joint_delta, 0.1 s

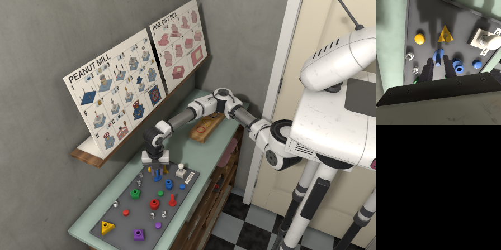R joints 36 94 -92 106 -89 89 -50, 713 129 55, 2 -5 -100, -87 -49 0, 26. Torso joints 613. Base. Camera 233 817 1015, 34 -69 -64, -90 -44 1

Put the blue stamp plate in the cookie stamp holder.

R500500500500500500500474 B500500500
